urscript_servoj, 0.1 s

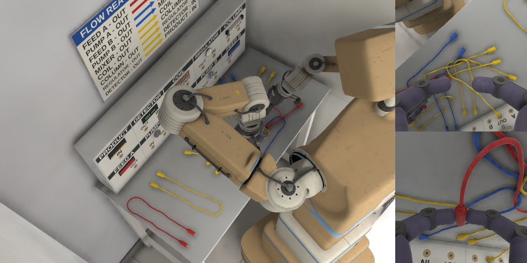R joints 39 13 -58 78 -48 -50 -21, 448 -55 40, 37 27 -89, -60 80 0, 7, tips 0 -13 129, 0 11 130. L joints 110 21 -108 135 -70 2 92, 275 168 232, 6 -2 -100, 34 94 0, 22, tips 0 20 130, 0 -19 130. Torso joints 662. Base. Camera -189 570 1390, 45 -23 -86, -57 -81 -9
servoj([0.6838, 0.2243, -1.0131, 1.3528, -0.8340, -0.8689, -0.3587]) # right
rq_move(240) # right
set_thumb([0.000, -0.013, 0.129]) # right
set_index([0.000, 0.011, 0.130]) # right
servoj([1.9211, 0.3752, -1.8816, 2.3625, -1.2186, 0.0406, 1.6061]) # left
rq_move(210) # left
set_thumb([0.000, 0.020, 0.130]) # left
set_index([0.000, -0.019, 0.130]) # left
set_torso([0.662])
set_base([0.000, 0.000, 0.0000])

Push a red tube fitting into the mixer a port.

servoj([0.6980, 0.1669, -1.0852, 1.2623, -0.7978, -0.7836, -0.4784]) # right
rq_move(255) # right
set_thumb([0.000, 0.005, 0.117]) # right
set_index([0.000, -0.016, 0.109]) # right
servoj([1.9205, 0.3755, -1.8825, 2.3597, -1.2189, 0.0408, 1.6033]) # left
set_base([0.000, 0.000, 0.0003])
